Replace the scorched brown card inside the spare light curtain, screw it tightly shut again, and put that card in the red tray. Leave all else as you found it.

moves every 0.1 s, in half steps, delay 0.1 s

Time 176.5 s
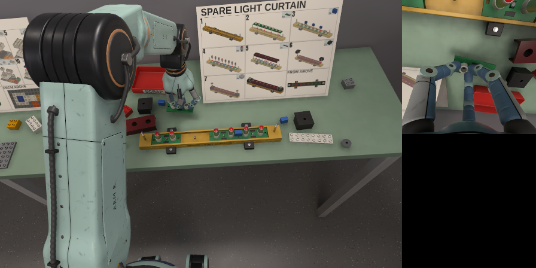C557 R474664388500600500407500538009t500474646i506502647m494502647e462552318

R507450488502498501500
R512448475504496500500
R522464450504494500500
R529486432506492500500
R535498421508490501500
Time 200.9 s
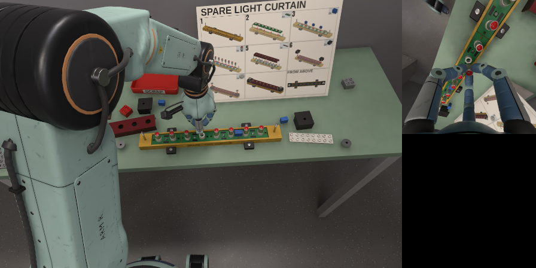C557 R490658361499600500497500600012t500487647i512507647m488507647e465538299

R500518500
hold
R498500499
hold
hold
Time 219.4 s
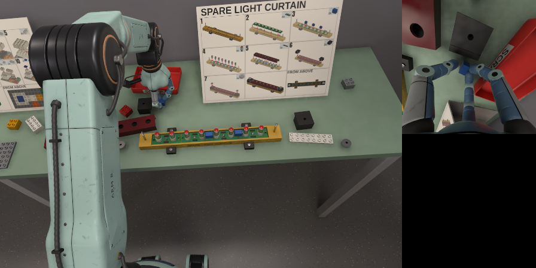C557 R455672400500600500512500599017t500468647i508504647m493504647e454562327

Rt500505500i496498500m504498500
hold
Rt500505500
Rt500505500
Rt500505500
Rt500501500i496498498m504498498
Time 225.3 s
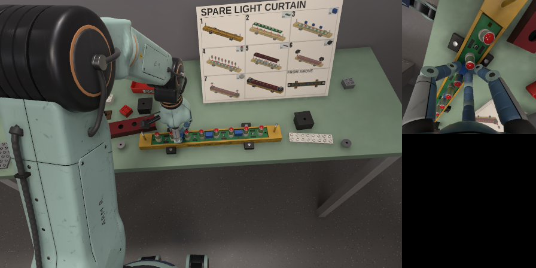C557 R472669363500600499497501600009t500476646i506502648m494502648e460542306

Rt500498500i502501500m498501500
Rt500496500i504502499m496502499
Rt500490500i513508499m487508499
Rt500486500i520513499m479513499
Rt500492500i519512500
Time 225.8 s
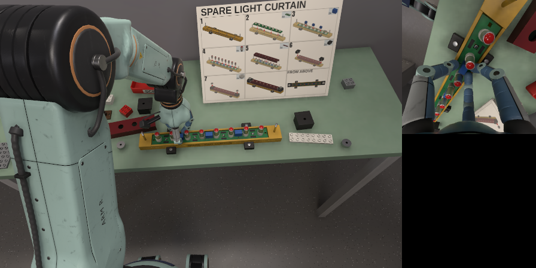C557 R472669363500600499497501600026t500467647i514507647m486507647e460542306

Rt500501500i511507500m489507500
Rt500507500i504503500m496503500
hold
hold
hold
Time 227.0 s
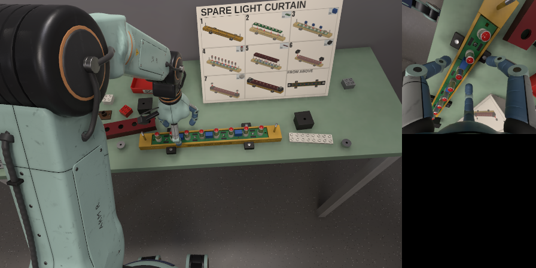C557 R472662363500600499497501600078t500452647i540523647m459523647e459539302

R474438505i502501500
R446460507500496500500
R418484511500494500500
R404496514500494500500
R400500514500492500500
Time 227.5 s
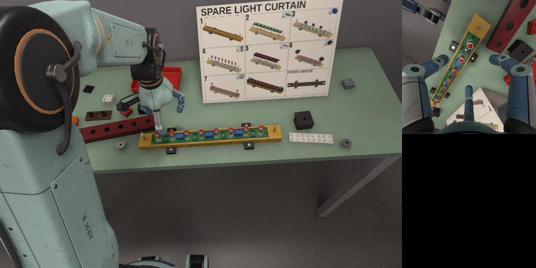C557 R461650365500600500494501600085t500449647i544525647m457525647e455535295

R395500515499492502500
R393500514499492502500
R398502514501494503500
R398502514501494503500
R397500516502492501500
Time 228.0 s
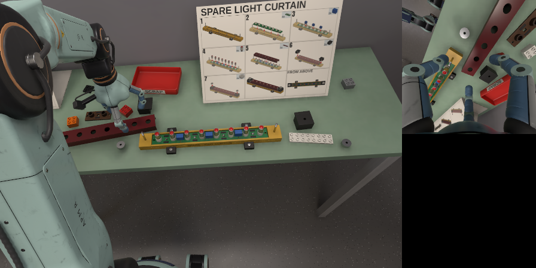C557 R432650368501600499487501599085t500449647i544525647m456525647e446537298

R400502514502492501500
R414518511501494503500
R434536509
R464550505499498502500
R488556502
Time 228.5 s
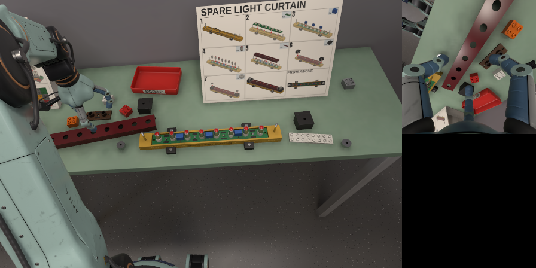C557 R407654372501600500482500598085t500449647i544525647m456525647e436543305

R500548500
R501534498
R500518500
hold
hold
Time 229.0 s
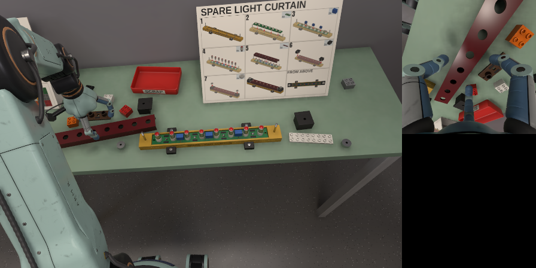C557 R406665372500600500481500598085t500449647i544525647m456525647e434547310

hold
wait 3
R500510500
R501520498
R501528498
R500534500
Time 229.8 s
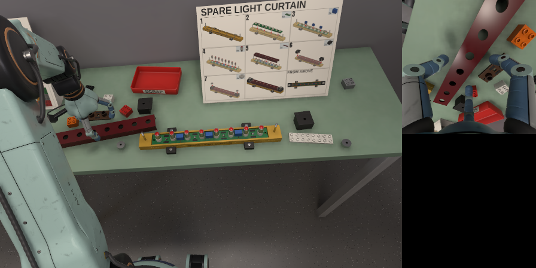C557 R406667372500600500481500598085t500449647i544525647m456525647e434548311

R500530500
R500522500
R500512500
hold
hold
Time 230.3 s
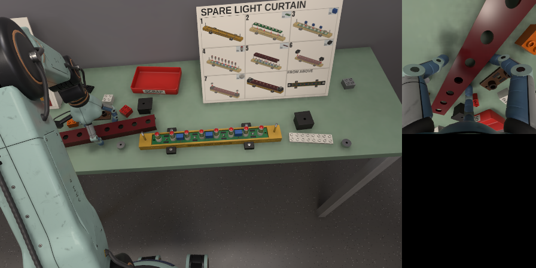C557 R406674372500600500481500598085t500449647i544525647m456525647e433551314

hold
Rt500513500i489494500m511494500
hold
hold
Rt500505500
Rt500507499i494496499m505496499
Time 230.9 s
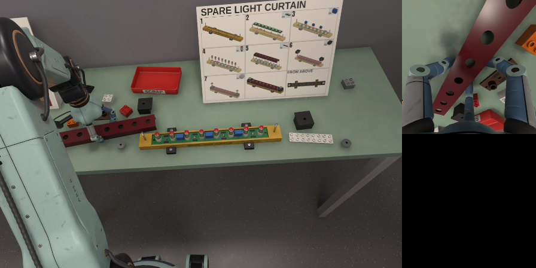C557 R406674372500600500481500598064t500460647i534521647m466521647e433551314

Rt500509499i493494499m506494499
Rt500511498i491492498m508493498
Rt500513497i492491497m508491497
Rt500514496i492491497m508491497
Rt500515496i492490497m508490497
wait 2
R500484500
R500470500
R500456500
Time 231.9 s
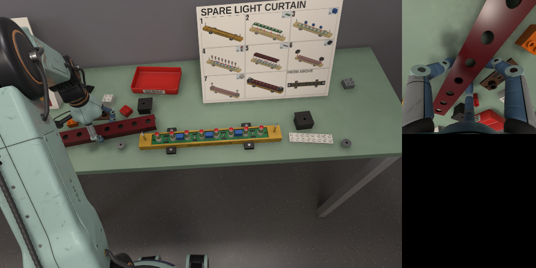C557 R406672372500600500481500598060t500461647i532520647m468520647e433550313

R500448500
R500446500
R502446501
R506442500
R515444500
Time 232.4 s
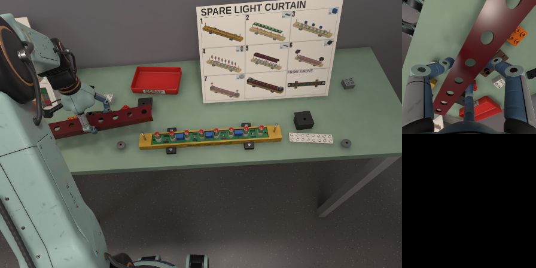C557 R406659372500600500481500598060t500461647i532520647m468520647e435545307

R542458497500502500500
R571474494500504500500
R594488492500506500500
R601496490
R605498490498504499500
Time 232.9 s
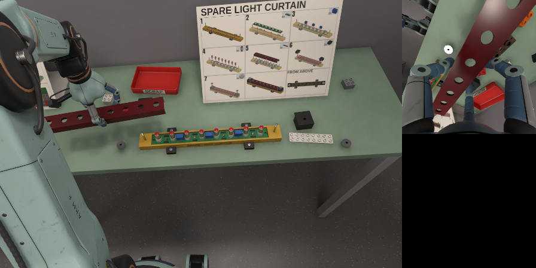C557 R421649371499600501484499599060t500461647i532520647m468520646e443539300

R608500489499506497500
R605500490499506497500
R604498492501506498500
R607498490500506500500
R605500490498506499500
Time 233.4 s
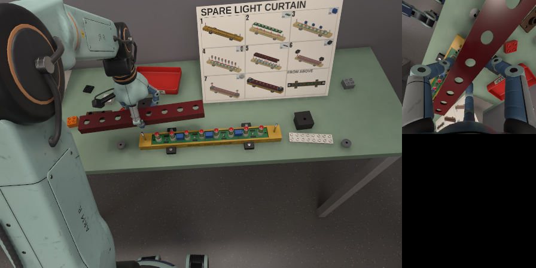C557 R450649368500600500489500599060t500461647i532520647m468520646e452536296

R605500490499504497500
R607500490499504497500
R605500490501506498500
R602502491501506498500
R591516493499504497500
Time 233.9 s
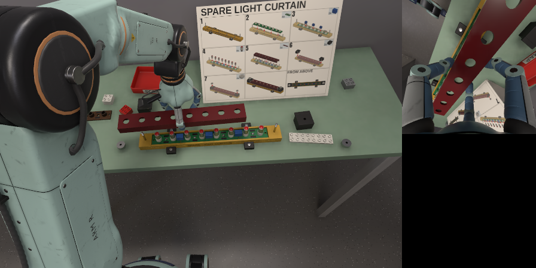C557 R479649365499600500494500600060t500461647i532520647m468520646e460536296

R571532494499504497500
R538546496
R512554498
R500548500
R499536502
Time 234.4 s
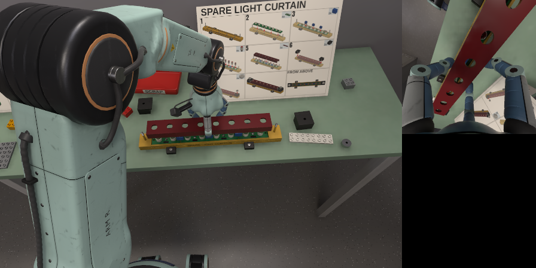C557 R495659364500600500497500600060t500461647i532520647m468520646e467541302

R500518500
hold
R498500499
hold
hold
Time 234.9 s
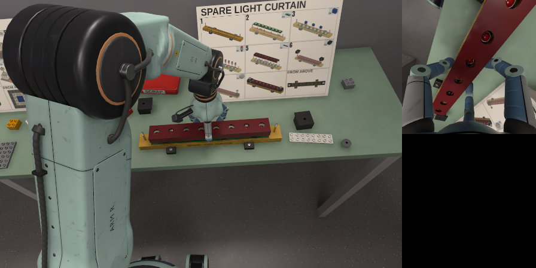C557 R495664364500600500497500600060t500461647i532520647m468520646e468542305

hold
hold
hold
R501500498
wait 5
R500506500
R500512500
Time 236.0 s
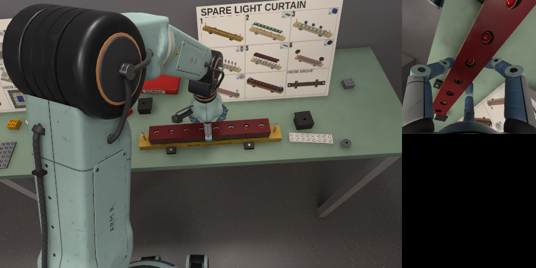C557 R495664363500600500496500600060t500461647i532520647m468520646e468542305

R500510500
hold
R500500500
hold
hold
R500506500
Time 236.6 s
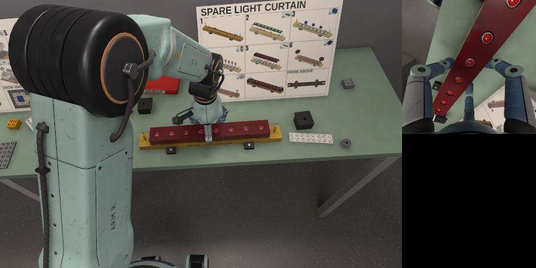C557 R495666363500600500496500600060t500461647i532520647m468520646e469543306

R500514500
R500510500
hold
hold
hold
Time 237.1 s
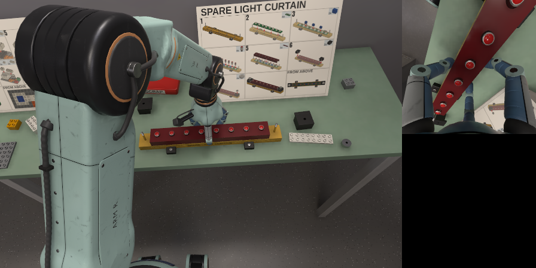C557 R495668363500600500496500600060t500461647i532520647m468520646e469544307

R500500500
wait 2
Rt500501500i500499500m500499500
Ri500499500m500499500
Rt500499500i501500500m499500500
Rt500498500i502501500m498501500
Rt500496500i504502500m496502500
Rt500488500i512506500m488506500
Rt500491500i511505500m490505500
R500498500t500495499i507503500m493503500
R500492500
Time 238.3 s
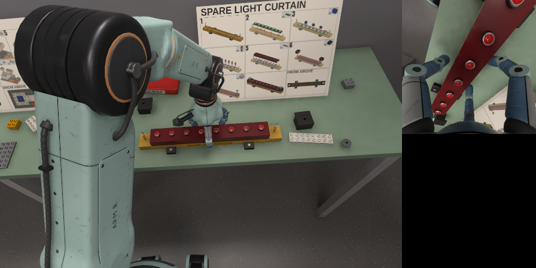C557 R495668363500600500496500600083t500449647i542525647m458525647e469544307

R500484500
R500470500
R500460500
R500466500
R500478500
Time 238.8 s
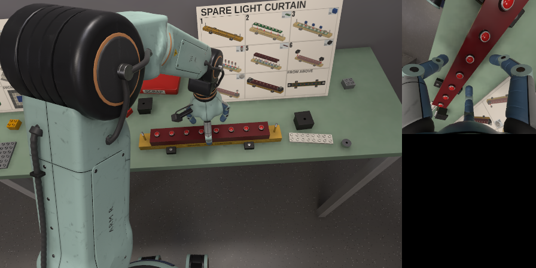C557 R495662364501600500497500600086t500449646i544526647m456526647e468541303

R500490500
hold
R500500500
hold
R500498500t500505500i496497500m504498500
R500486500
R504470501499502502500t500505500m504497500
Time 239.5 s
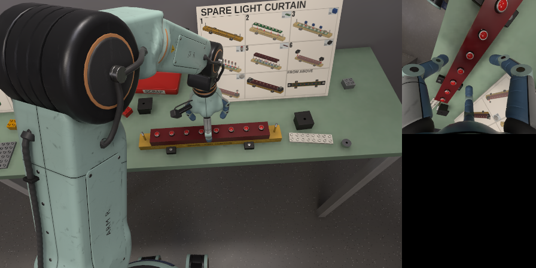C557 R495659363500600500497500600085t500450646i543525647m456525647e467540302

R523460502499512502500t500501500m501499500
R543460504500522500500t500507499i491495498m509495498
R565474508500534500500t500501500i499500500m501499500
R580490510500544500500t500509499i489494498m511493498
R588500511498546499500t500499501i502501501m498501501
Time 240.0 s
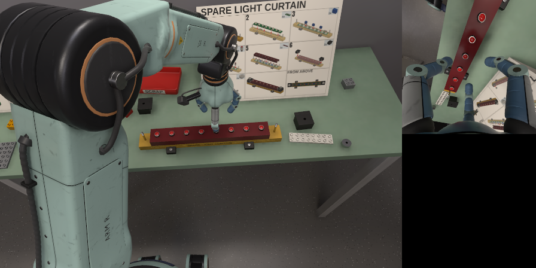C557 R504650365500600500513500599068t500457646i536521646m464521646e470540300

R591502510499548497500
R591502510501548498500
R589500509501546498500t500498500
R591500510501548498500
R588500511501548498500
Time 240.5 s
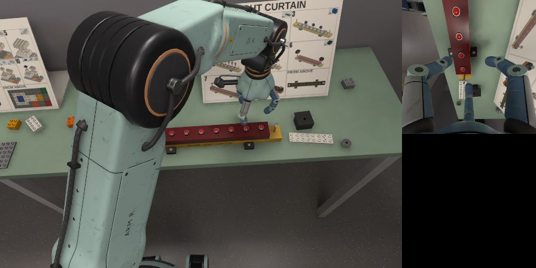C557 R529650367500600499555501583071t500456647i537521647m462522647e482547306

R588500511501548498500
R591500510501548498500
R591502510501548498500
R591502510501548498500
R591500510501548498500
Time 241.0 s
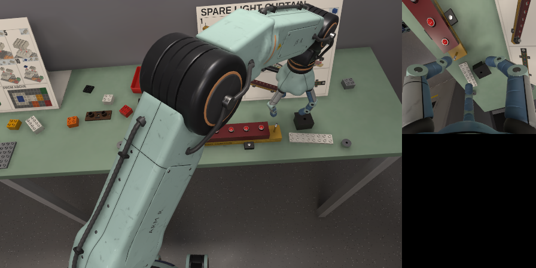C557 R554650370500600499587501549072t500456647i538522647m462522647e497560310

R587504508503546499500
R574520508503538499500
R557536507501530498500
R533550504501518498500
R510556502
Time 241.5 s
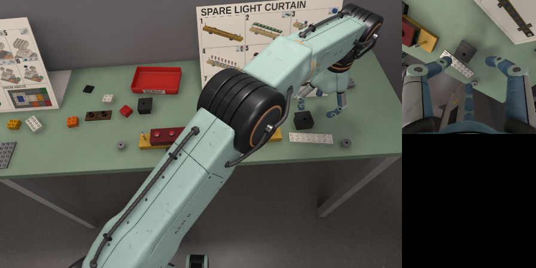C557 R575654372500600500599500512072t500456647i538522647m462522647e512580314

R500546500
R499534502
R499520502
hold
hold
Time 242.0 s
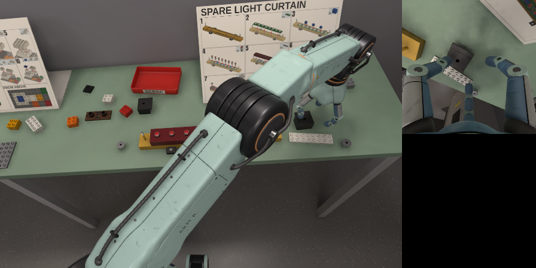C557 R576665373500600500600500510072t500456647i538522647m462522647e514584315

hold
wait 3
Rt500482500i492495501m508496501
Ri495497502m505497502
Rt500485499i495497502m505497502
Rt500492500i494497502m506497502
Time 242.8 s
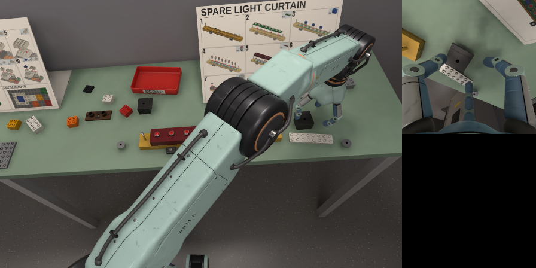C557 R576665373500600500600500510074t500442647i533519648m466519648e513584315

Rt500495500
Ri494497502m506497502
Ri493496501m507496501
Ri492495500m508495500
Ri490494499m509494499
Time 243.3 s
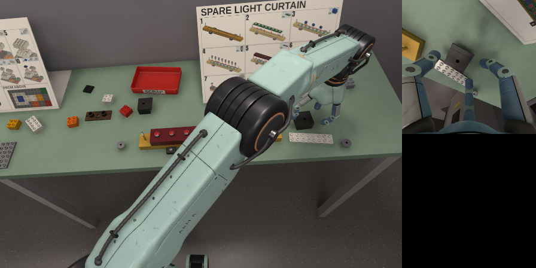C557 R576665373500600500600500510069t500434647i526515651m474516651e513584315

Ri490494498m510494498
Ri490494497m510494498
Ri490494497m510494497
R500502500m508495497
R503508499m505497498
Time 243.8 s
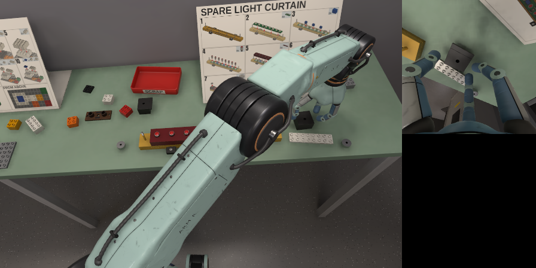C557 R576665373500600500600500510046t500434647i511506648m488507649e513584315

R504516500i498499499
R502526501
R500532500
R498528499
R496520500
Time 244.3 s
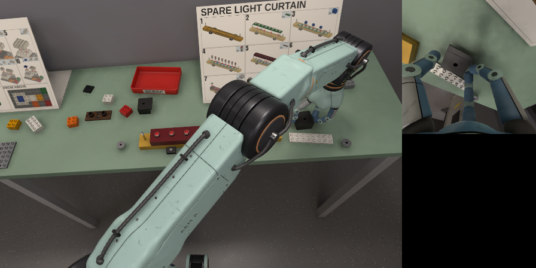C557 R577670373500600500600500510040t500434647i507504647m492504647e514586315

R497510501
hold
hold
Rt500512500i496498500m504498500
hold
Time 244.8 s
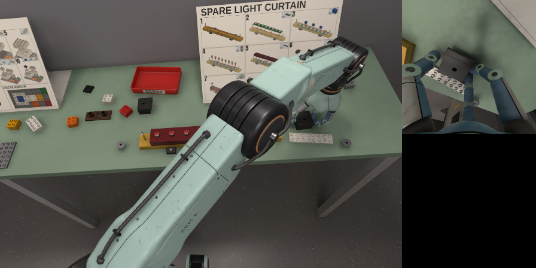C557 R576673373500600500600500510039t500434647i507504647m492504647e514587316

Rt500510500
Rt500504500i495497497m505498497
Rt500510499i488493492m512494492
Rt500516499i482490487m518490487
R500498500t500517499i481489486m519489486
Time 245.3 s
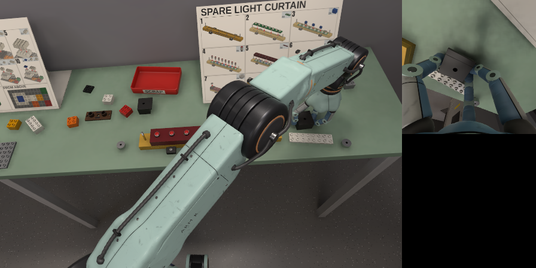C557 R576673373500600500600500510031t500443647i506503647m494503647e514587316

R500486500t500518499i480489487m519489487
R500472500i481489487
R500458500
R500450500i481489486
R500446500
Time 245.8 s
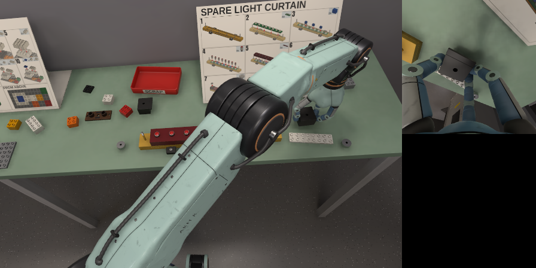C557 R576666373500600500600499510029t500444647i505503647m494503647e514585315

R500446500499498502500
R498446499499496502500
R494446500500492500500
R479458498500472500500
R463478496500450500500
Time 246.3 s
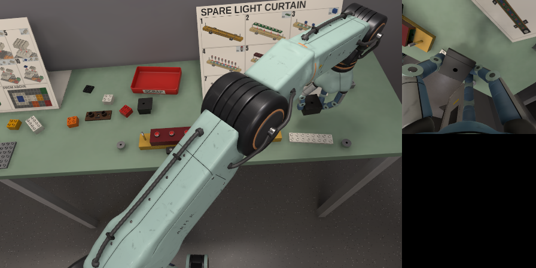C557 R575651373500600501599500516029t500444647i505503647m494503647e512580313

R453494494500436500500
R446502494498428499500
R445508493497424501500
R442510494499424502500
R443508493499422502500
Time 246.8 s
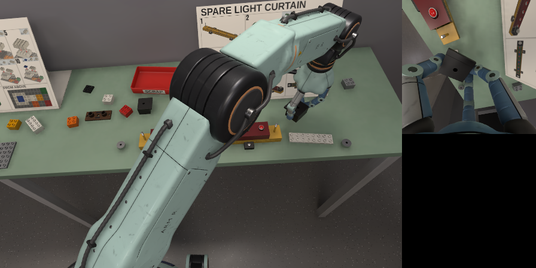C557 R561651371500600500568500573029t500444647i505503647m494503647e503566312

R445506493500424500500
R446508494500426500500
R453508494499434502500
R465504497499450502500
R477502498500470500500
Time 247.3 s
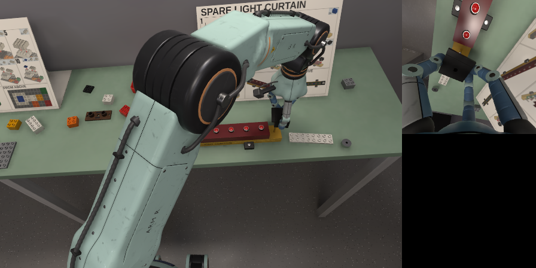C557 R547653369500600500507500600029t500444647i505503647m494503647e494557310

R487500499500484500500
hold
hold
hold
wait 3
R500510500
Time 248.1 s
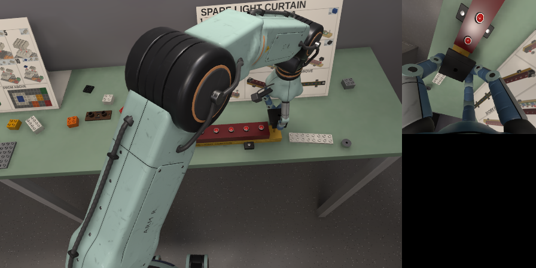C557 R545654369500600500497500600029t500444647i505503647m494503647e492555309

R500522500
R500528500
R500528500
R500526500
R499524497
